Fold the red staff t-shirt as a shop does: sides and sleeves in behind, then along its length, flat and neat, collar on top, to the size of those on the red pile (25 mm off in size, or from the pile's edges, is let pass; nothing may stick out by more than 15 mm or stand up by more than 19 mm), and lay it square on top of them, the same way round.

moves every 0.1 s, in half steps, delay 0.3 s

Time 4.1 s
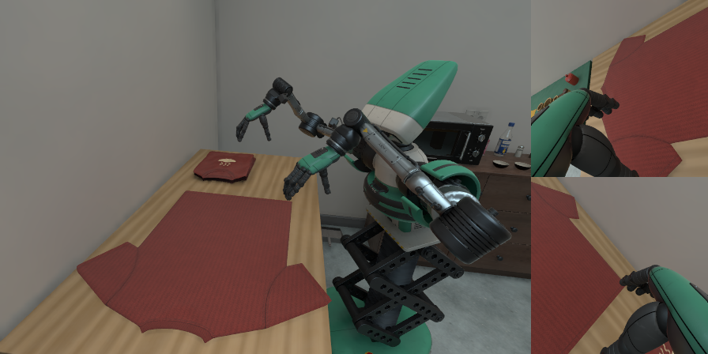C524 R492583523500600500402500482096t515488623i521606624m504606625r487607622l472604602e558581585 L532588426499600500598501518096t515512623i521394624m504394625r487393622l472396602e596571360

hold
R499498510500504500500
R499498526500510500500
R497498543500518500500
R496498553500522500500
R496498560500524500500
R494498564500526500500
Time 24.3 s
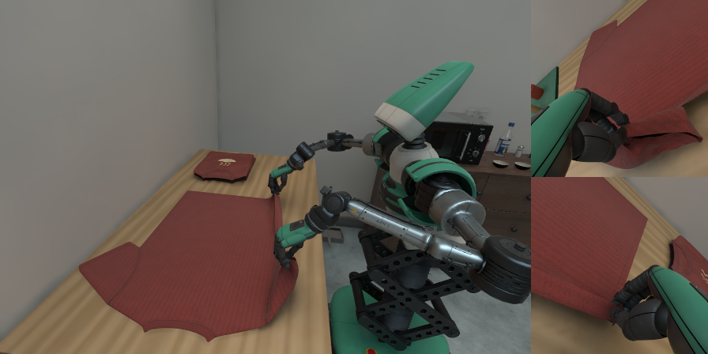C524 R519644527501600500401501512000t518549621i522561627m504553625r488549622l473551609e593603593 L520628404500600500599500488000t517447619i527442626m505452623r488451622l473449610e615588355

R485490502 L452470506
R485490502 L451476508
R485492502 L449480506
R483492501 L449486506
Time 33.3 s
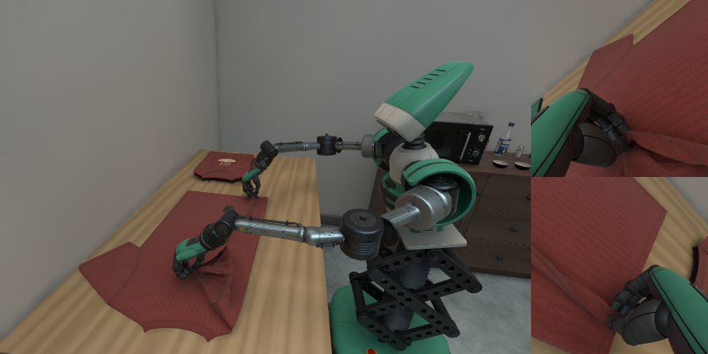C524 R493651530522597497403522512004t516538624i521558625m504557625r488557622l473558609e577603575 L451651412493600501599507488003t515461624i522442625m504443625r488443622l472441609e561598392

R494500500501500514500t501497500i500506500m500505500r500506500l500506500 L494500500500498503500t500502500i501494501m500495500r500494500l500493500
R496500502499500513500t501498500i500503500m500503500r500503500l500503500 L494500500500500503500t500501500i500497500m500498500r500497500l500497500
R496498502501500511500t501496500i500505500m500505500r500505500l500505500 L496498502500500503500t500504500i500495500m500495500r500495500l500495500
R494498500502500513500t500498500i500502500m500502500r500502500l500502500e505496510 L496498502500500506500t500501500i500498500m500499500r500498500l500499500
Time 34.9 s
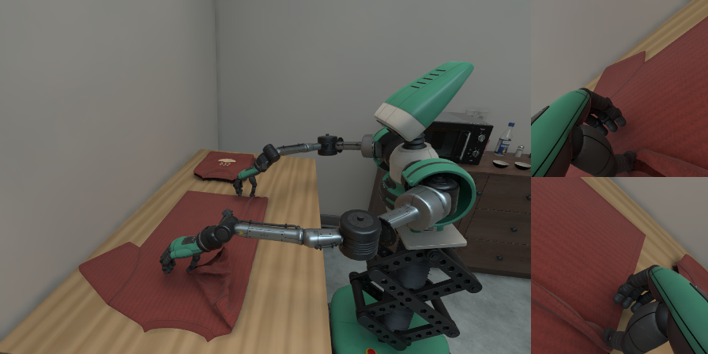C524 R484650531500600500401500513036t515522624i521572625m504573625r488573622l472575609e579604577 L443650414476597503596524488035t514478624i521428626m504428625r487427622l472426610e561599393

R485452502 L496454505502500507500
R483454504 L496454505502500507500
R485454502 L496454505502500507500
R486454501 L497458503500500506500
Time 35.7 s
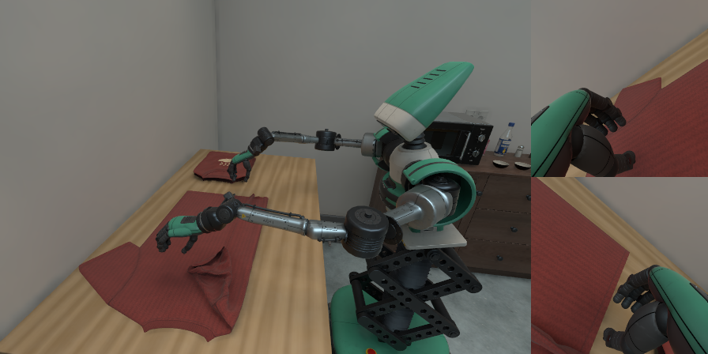C524 R477632532500600500401500513036t515522624i521572625m504573625r488573622l472575609e574596572 L441632415467594504593534489035t514478624i521428626m504428625r487427622l472426610e562595390

R500498500
R500496500
R503500500t500501500i500498500m500498500r500499500l500498500 L506500500498500499500t501499500i500501500r500502500l500501500
R510504498t501505500m500499500 L517502499500500494500m500501500
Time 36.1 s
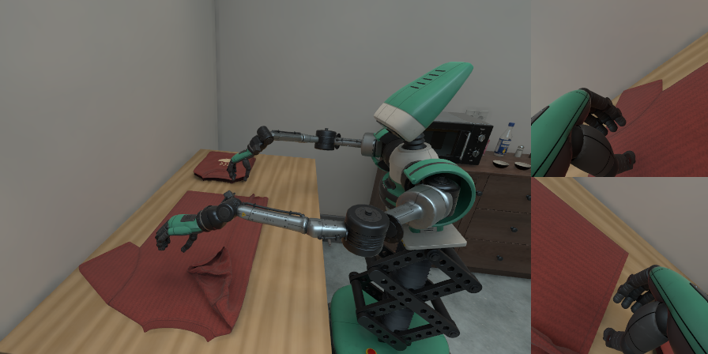C524 R477632532500600500401500513036t515522624i521572625m504573625r488573622l472575609e574596572 L441632415466594505593534489035t514478624i521428626m504428625r487427622l472426610e562593389

R518506497500500497500t500502500m500498500r500498500 L533502499498500490500t500498500i500503500m500503500r500503500l500502500
R527506494t500504500i500498500r500498500l500498500 L547502501498500487500t500495499i500503499m500502499
R531506492500500494500t501510498i500494499m500496499r500496500l500497500 L555502501498500485500t500498500i500502500m500502500r500502500
R535510493500500494500t500499500i500499500m500499500r500497500 L562504499497500482500t500496500i500503500m500501500r500502500l500503500
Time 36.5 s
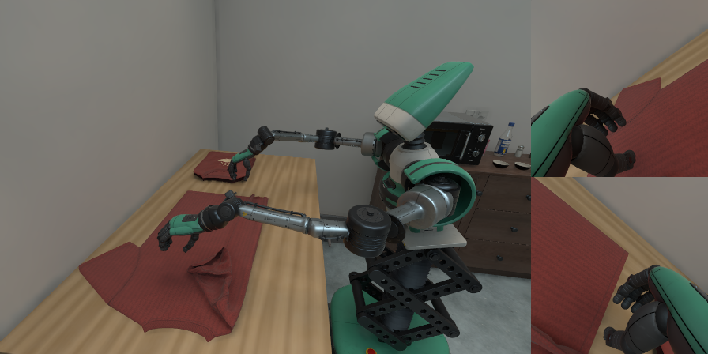C524 R478632531500600500401500513032t515524624i521571625m504571625r488572622l472573609e574595573 L443632415468595504594532489034t515477624i521429626m504428625r487429622l472427610e563593389

R538512490498500493500t500508498i500496499m500497499r500496500l500497500 L567506500497500479500t501489498i500506499m500503500r500503500l500504500
R539512492500500494500t499498501i500500501m500499501r500498500 L571506501497500479500t500498500i500503500m500504500
R540512490500498494500t500502500i500499500m500499500r500497500l500497500 L574506501498500477500t500493498i500504499m500503499r500503500l500503500
R542512492500498494500t501512497i500494499m500497499 L575506499498502477500t499503501i500499501m500501500
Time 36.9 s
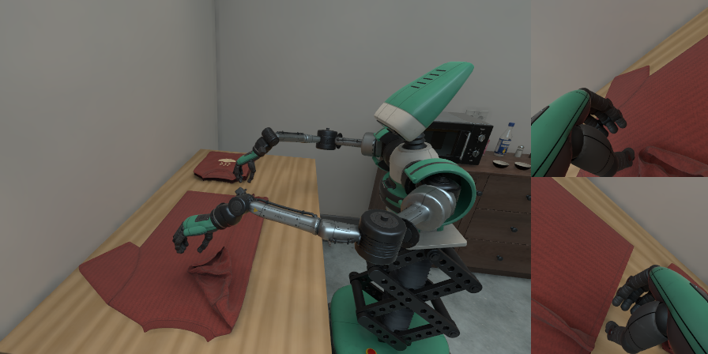C524 R484634530504600500401504513024t516529624i521567625m504569625r488568622l472570609e576596575 L455633415478598502597522488027t515474624i521432625m504431625r487431622l472429610e567592382

R543512490498500493500t500501501i500497500m500496500r500497500l501496500 L575506499497502476500t500499500i500501500r500503500l500503500
R540512490498500493500t500503500i500498500m500499500 L571506501496500478500t501490497i500506498m500503499
R539512492498500493500t501508498i500495499m500497500r500497500l500497500 L568506501497500479500t500499501i500504500m500504501r500504500l500504500e523488480
R536512492500500494500t500499501i500498501m500497501l500498500 L565506501499500480500
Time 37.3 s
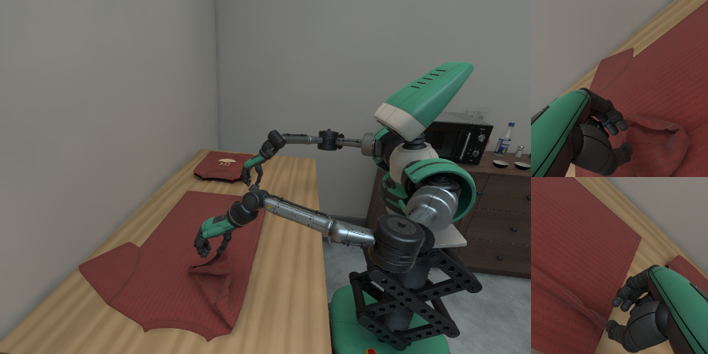C524 R493636528507600499401507512015t516535623i521564624m504566624r488565622l472567609e579598579 L470634415492600501599508488019t515468623i521435625m504434625r487435622l472432610e573591375

R533510492500500494500t500502500i500499500m500499500r500497500l500497500 L561504500499500480500t499503502i500500501m500503501r500504500l500503500
R528508492500500494500t501510497i500494499m500496499 L551504499499502483500t500498500m500501500r500502500
R522506496t499498501i500498500m500497500r500498500 L540502500499502486500t501487496i500506498m500504498
R514504499500500497500t500506498i500495499m500497499 L524502500t500498499i500501500m500501499
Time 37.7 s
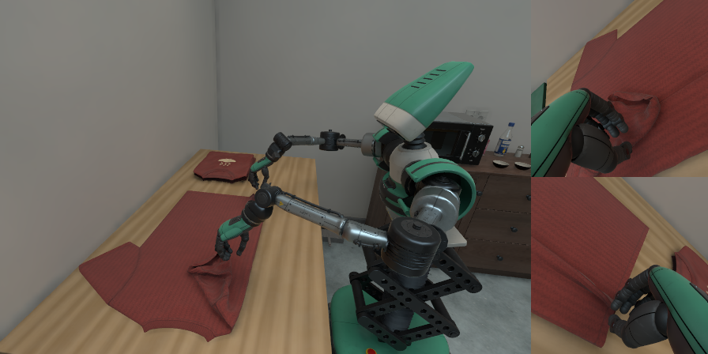C524 R501639526511599498401511512009t516538623i521560625m504563625r488562622l472564609e581600582 L484636415506600499599494489014t515467624i521439625m504437626r487438622l472436610e579589371

Rt499491503i500502501m500500501e500492503 Lt501493498i500504499m500503499
Rm500499501 Lt499507502i500498501m500500501
Rm500500501 Lt500500501i500499500
R501500498t500496501i500503501m500501500r500502500l500501500 L500500500t500497499i500501500m500501500
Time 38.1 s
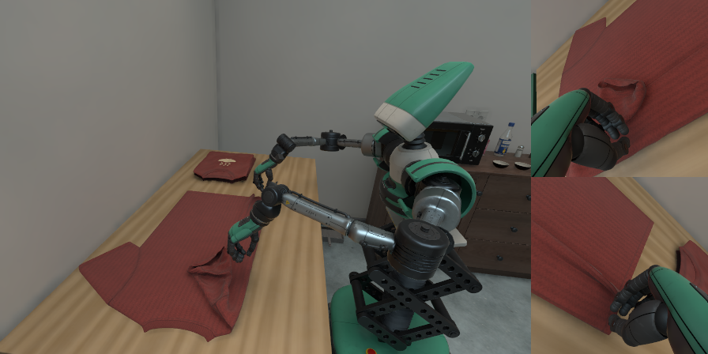C524 R505640526514599498402514512002t516541623i521557624m504560625r488560622l473562609e583601584 L492636415514599498598486488004t515460622i521442624m504440624r487440622l472438610e581589369

R500506497i500502500 L500508500500502500500t501497499i500501500m500500499
R498514496t500498500m500501500 L500516500500506500500t500503501i500499501m500499500r500499500
R497522497l500501500 L497526500500510500500t499508502i500497501l501499500
R495524496 L497530500500510500500i500497501
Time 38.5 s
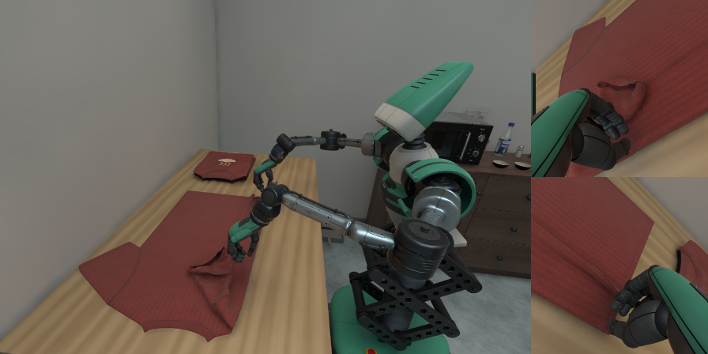C524 R505640525514599498402514512011t515534625i521560626m504560625r488561622l473562609e583599584 L492636415514599498598486488003t515460623i521442624m504441625r487440622l472438610e581589369

R497526495 L497534500500510500500r500499500
R497526495 L498532499500512500500
R498526496 L498532499500512500500
R497526497 L498532499500512500500
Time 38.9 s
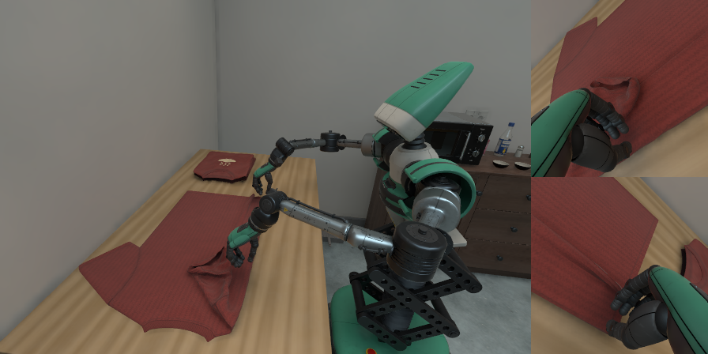C524 R504644525514599498402514512013t515533625i521561625m504561625r488562622l473563609e582601583 L491642415514599497597486482011t515466624i521440625m504440625r487439622l473437610e581590369

R497522497 L497528500500510500500
R497518497 L496522499500508500500
R494510498 L490512502500504503500
R489504501502500501500 L483504504502502504500
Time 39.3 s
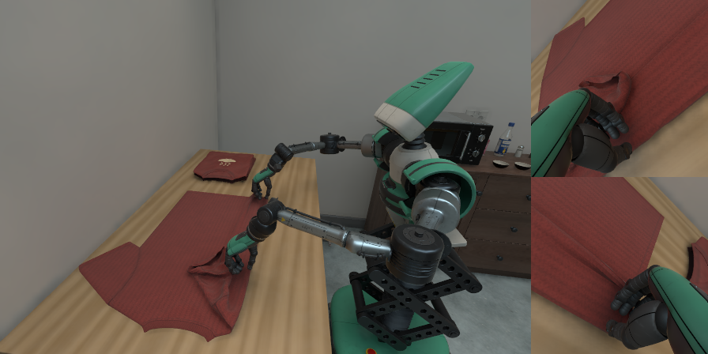C524 R503650524514599498402514512013t515533625i521561625m504561625r488562622l473563609e582603582 L491649415514599496595485474012t514467624i521440626m504440625r487438622l473437610e581592369

R486498501 L478500507
R485498502500500503500 L476498509502500504500e484496512
R486498501 L478498510502502504500
R486500504 L476498509500502506500
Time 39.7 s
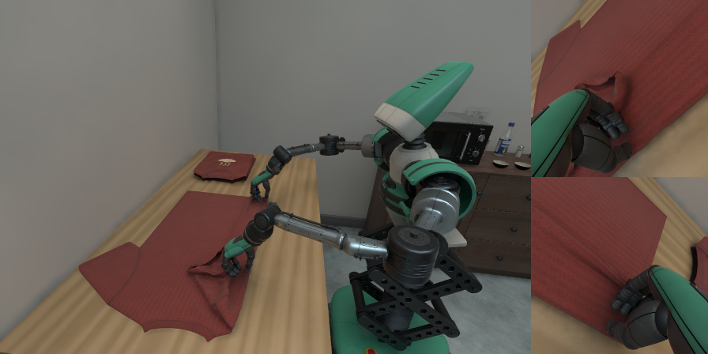C524 R502652524514599499402514512013t515533625i521561625m504561625r488562622l473563609e582605581 L488651415512599496595487471012t514467624i521440626m504440625r487438622l473437610e580594370

R487498502500500503500 L476498509500502506500
R486498501 L475500507502500504500
R486498501 L476498509503500505500
R486500501 L478498507
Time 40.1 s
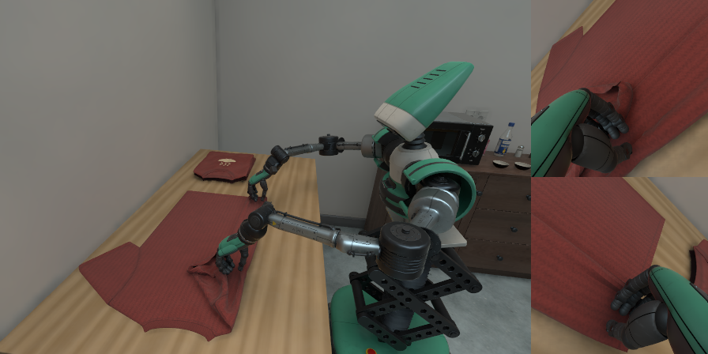C524 R499652524513599498402513512013t515533625i521561625m504561625r488562622l473563609e581604580 L483651417510599496595490470012t514467624i521440626m504440625r487438622l473437610e576593372

R487500502500500503500 L478498507500502506500
R487500502 L476500509502502504500
R486500504 L476500509502500504500
R485498502 L476500509502500504500
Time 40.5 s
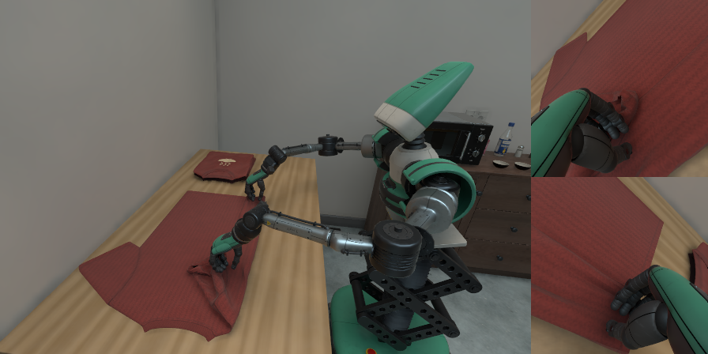C524 R496652524512599499401512512013t515533625i521561625m504561625r488562622l473563609e580604578 L478651419507600498595493469012t514467624i521440626m504440625r487439622l473437610e574594375

R486498501500500503500 L478500507500500506500
R486500501 L478500507500502506500
R486500501 L476498509500502506500
R486498501500500503500 L476498509502502504500
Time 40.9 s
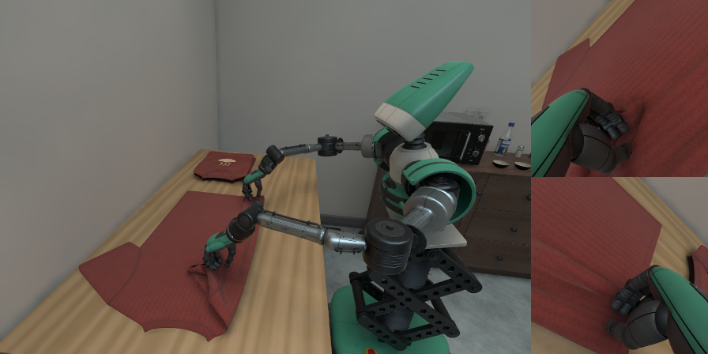C524 R493652525511599499401511512013t515533625i521561625m504561625r488562622l473563609e579604577 L473651421504600499595496468012t514467624i521440626m504440625r487439622l473437610e571595378

R486498501 L476498509502500504500
R486500504502500504500 L476498509503500505500
R486498504502500504500 L476498509502500507500
R487498502 L476500509502500507500
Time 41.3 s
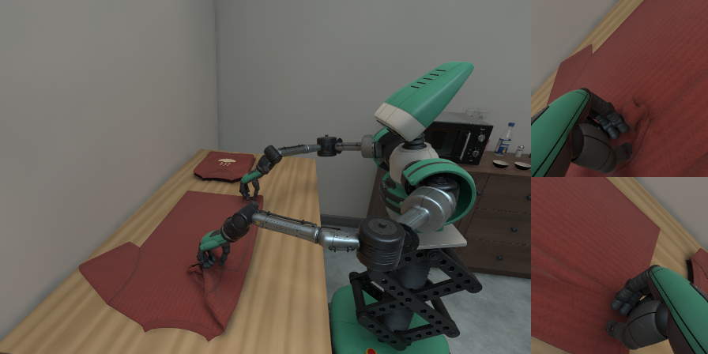C524 R490652525509600499401509512013t515533625i521561625m504561625r488562622l473563609e578604575 L468651422501600499594499467012t514467624i521440626m504440625r487439622l473437610e568596381

R486498501500500503500e495492496 L476500509502500507500
R486500501499500504500 L476500509e487496518
R486500501500500506500 L476500509502500504500
R486498501 L475498510502500507500m500499500
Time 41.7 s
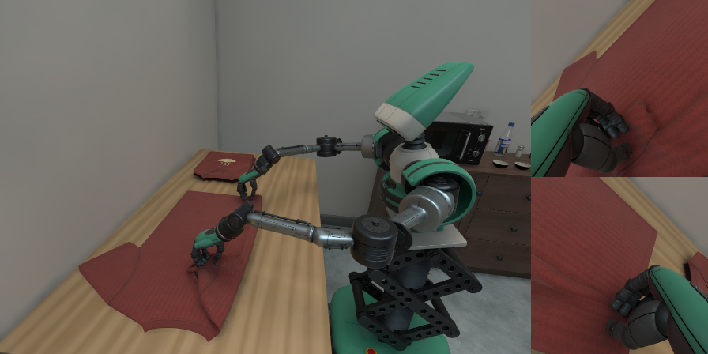C524 R487652525507600500401507512013t515533625i521561625m504561625r488562622l473563609e577604574 L463651424497600501594503467012t514467624i521440626m504440625r487439622l473437610e566597384

R486498501500500503500 L475500510502500507500
R485498502500500503500 L476498509502498507500
R487500502500500506500 L476498509503500505500
R487500502 L476498509503500505500
